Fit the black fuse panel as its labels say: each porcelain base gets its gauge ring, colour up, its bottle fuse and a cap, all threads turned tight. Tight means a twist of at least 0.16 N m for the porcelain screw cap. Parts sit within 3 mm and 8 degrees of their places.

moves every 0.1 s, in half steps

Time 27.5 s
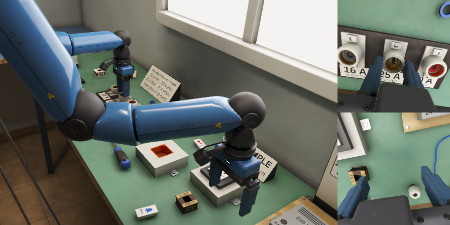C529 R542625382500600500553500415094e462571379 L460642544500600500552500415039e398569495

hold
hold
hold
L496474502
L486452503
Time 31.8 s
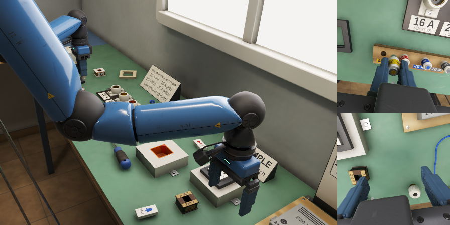C529 R541625382500600500553500415094e462571379 L418627556500600500553500415021e377576488

L594490472
L598496472
L598500472
L596500472
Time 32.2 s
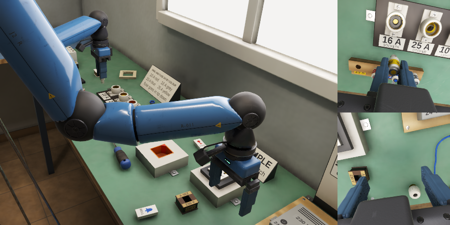C529 R542625382500600500553500415094e462571379 L440626550499600500553500415021e385574490

L596498472
L592498474
L576500477
L553500483
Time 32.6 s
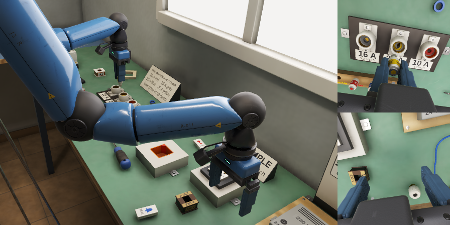C529 R542625382500600500553500415094e462571379 L458626544500600500553500415021e396571493

L527498492
hold
hold
hold
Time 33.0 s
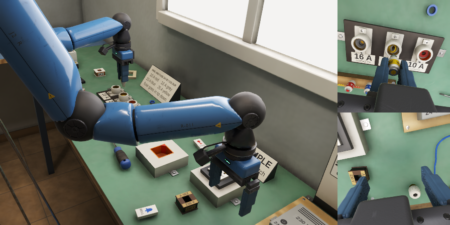C529 R542625382500600500553500415094e462571379 L460626544500600500553500415021e398570494

hold
hold
L500502502
L500508502
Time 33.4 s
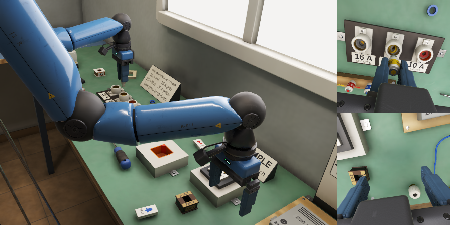C529 R542625382500600500553500415094e462571379 L460627544500600500553500415021e398570494

L498510502
L498508504
L500510504
L500510504
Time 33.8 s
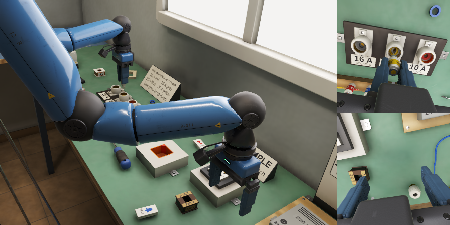C529 R542625382500600500553500415094e462571379 L460629545500600500553500415021e398570494

L500510502
L500510502
L500510502
L500508502
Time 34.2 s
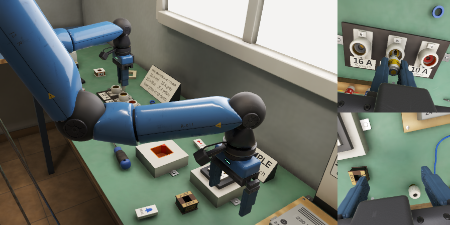C529 R542625382500600500553500415094e462571379 L460632545500600500553500415021e398570495

L500508500
L498510500
L500510500
L500510500
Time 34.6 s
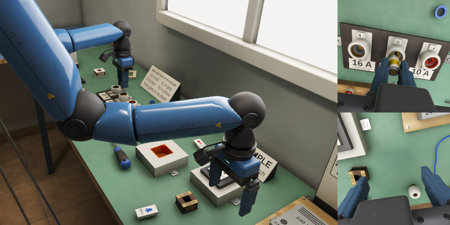C529 R542625382500600500553500415094e462571379 L460634546500600500553500415021e398569495

L500510500
L500510500
L500510500
L500510498
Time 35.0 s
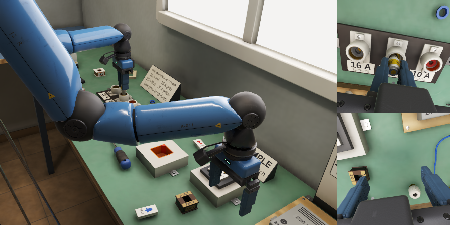C529 R542625382500600500553500415094e462571379 L460636546500600500553500415021e398569495

hold
L498502498
L500502496
L500502494
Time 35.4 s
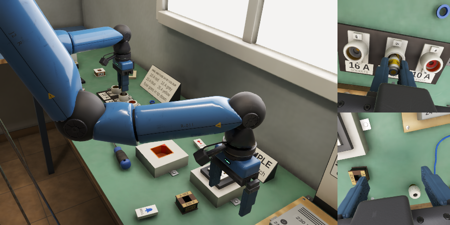C529 R542625382500600500553500415094e462571379 L460637545500600500553500415021e398569495

L498502494
L498502494
hold
L498500494
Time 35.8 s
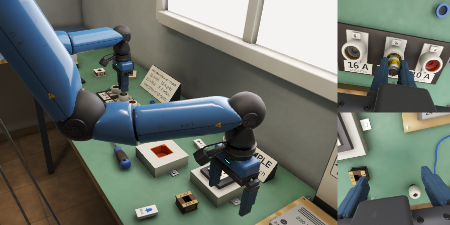C529 R542625382500600500553500415094e462571379 L460638544500600500553500415021e398570494

L498502494
L498502494
hold
hold
